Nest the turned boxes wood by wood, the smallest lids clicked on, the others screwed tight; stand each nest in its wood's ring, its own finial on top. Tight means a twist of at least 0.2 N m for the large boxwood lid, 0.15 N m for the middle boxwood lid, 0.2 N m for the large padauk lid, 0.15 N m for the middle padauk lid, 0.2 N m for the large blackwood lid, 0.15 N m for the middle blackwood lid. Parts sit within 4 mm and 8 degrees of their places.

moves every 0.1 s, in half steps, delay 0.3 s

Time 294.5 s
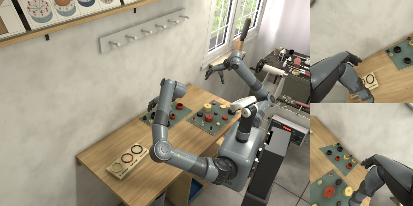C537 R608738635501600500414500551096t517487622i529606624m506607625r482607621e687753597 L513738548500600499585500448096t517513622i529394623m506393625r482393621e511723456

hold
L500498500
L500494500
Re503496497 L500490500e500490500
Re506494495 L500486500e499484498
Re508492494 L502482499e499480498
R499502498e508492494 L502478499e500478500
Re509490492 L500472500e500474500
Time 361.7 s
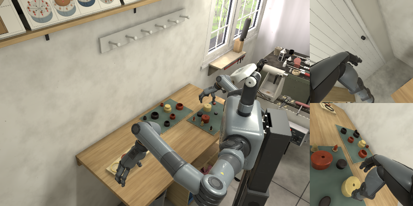C537 R608799657500600502401500514069t516503623i527589624m506590625r487540566e665760574 L476735435501600500575499566096t517513622i529394623m506393625r482393621e548690380

hold
R500526500
R499548498
R499548498
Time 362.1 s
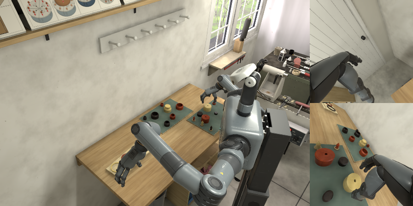C537 R610799658501600501401501513069t516503623i527589624m506590625r487540566e665760574 L476735435501600500575499566096t517513622i529394623m506393625r482393621e548690380

R500538500
R500524500
R500512497
R500504497
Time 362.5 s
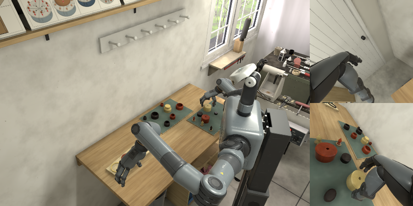C537 R610808658501600501401501513069t516503623i527589624m506590625r487540566e664761574 L476735435501600500575499566096t517513622i529394623m506393625r482393621e548690380

hold
hold
Rt500506500i499494500m500495499
hold
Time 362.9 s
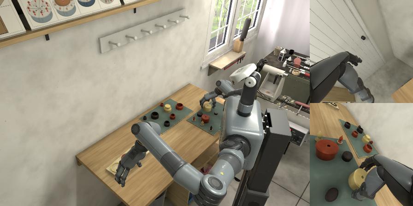C537 R610811657501600501401501513069t516503623i527589624m506590625r487540566e663762573 L476735435501600500575499566096t517513622i529394623m506393625r482393621e548690380

Rt500506500i499494500m500495500
Rt500505500i499495500m500495500
Rt500505500i499495500m500495500
Rt501500500i500501500m500495500
Rt501507500i500497500m500498500
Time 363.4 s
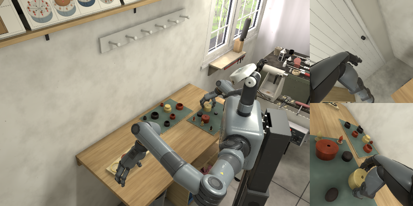C537 R610811657501600501401501513057t516510623i527583625m506584624r487540566e663762573 L476735435501600500575499566096t517513622i529394623m506393625r482393621e548690380

Rt502523497i499490499m500492498r500500498
Rt502536492i499483497m500485496r500500497
Rt503538491i499481497m500482495
Rt503538490i498479496m500480495r500500497
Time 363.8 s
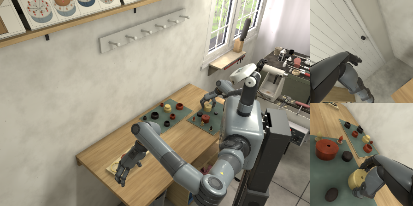C537 R610811657501600501401501513053t517512623i527581625m506581624r487540566e663762573 L476735435501600500575499566096t517513622i529394623m506393625r482393621e548690380

Rt504538490r500500497
hold
Rt505538490r500500497
R500494500
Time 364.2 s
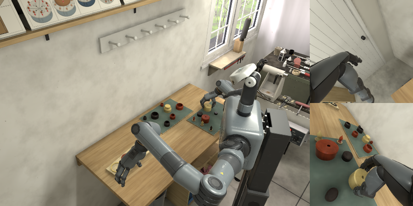C537 R610811657501600501401501513051t515513623i527580624m506581624r487540562e663762573 L476735435501600500575499566096t517513622i529394623m506393625r482393621e548690380

R500468500500498500500
R496438501500492500500r500501498
R463424499500478500500
R426426498500462500500
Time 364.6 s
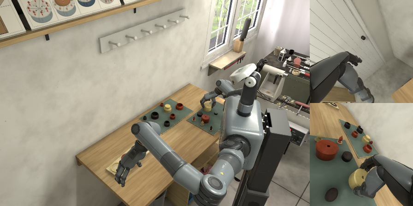C537 R610810657501600501401501513051t515513623i527580624m506581624r487540559e663762573 L476735435501600500575499566096t517513622i529394623m506393625r482393621e548690380

R392452498498454501500r500501499
R373482496498452501500
R365496496500452500500
R366498493500452500500
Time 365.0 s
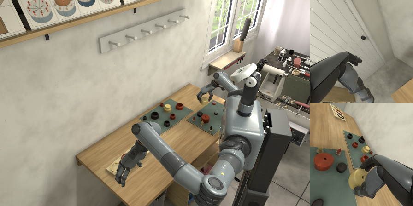C537 R599794657501600502400501492051t515513623i527580624m506581624r487541557e662758581 L477735435501600500575499566096t517513622i529394623m506393625r482393621e548690380

R366498493500452500500
R366498493501452502500
R364498492501452502500
R369498491501454502500
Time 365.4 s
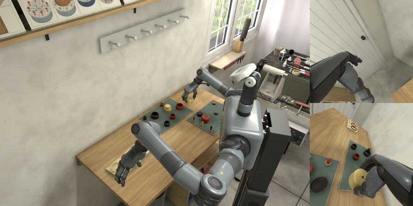C537 R565793655501600501412501452051t515513623i527580624m506581624r487542557e639754601 L476735435501600500575499566096t517513622i529394623m506393625r482393621e548690380

R392494495501462502500t506538490r500501500
R421492495501472502500
R456490497501484502500
R485492497501494502500
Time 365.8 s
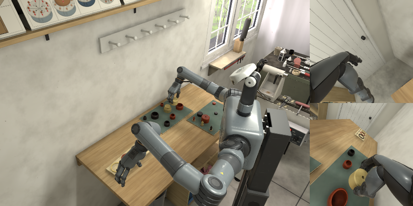C537 R539793654501600501433501426051t516513623i527580624m506581624r486542557e611748609 L476735435501600500575499566096t517513622i529394623m506393625r482393621e548690380

hold
hold
R498500501
hold
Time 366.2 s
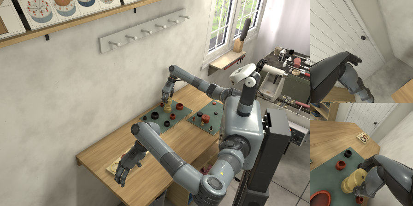C537 R533792653500600501439501421051t517513623i527580624m506581624r486543557e603745610 L476735435501600500575499566096t517513622i529394623m506393625r482393621e548690380

hold
hold
hold
R502518499
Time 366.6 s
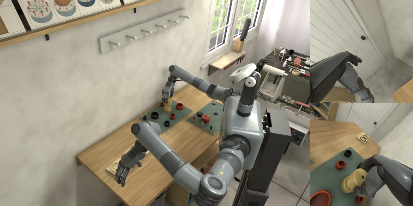C537 R533792654500600502438501421051t517513623i527580624m506581624r486543557e604745610 L476735436501600500575499566096t517513622i529394623m506393625r482393621e548690380

R502536499
R502538499
R499530498
R499524498
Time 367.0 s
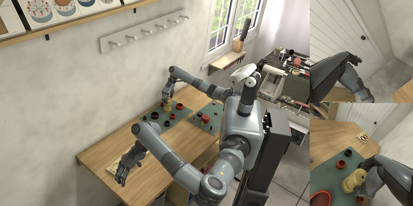C537 R533795654500600501438501421051t517513623i527580624m506581624r486543557e603746609 L476735435501600500575499566096t517513622i529394623m506393625r482393621e548690380

R502518499
R502514499
R500512500
R498510501
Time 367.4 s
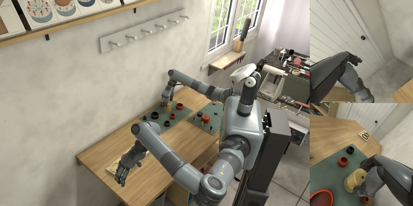C537 R533801653500600501438501421051t517513623i527580624m506581624r486543557e602747608 L476735435501600500575499566096t517513622i529394623m506393625r482393621e548690380

R500510500
hold
hold
R502508499499548498500
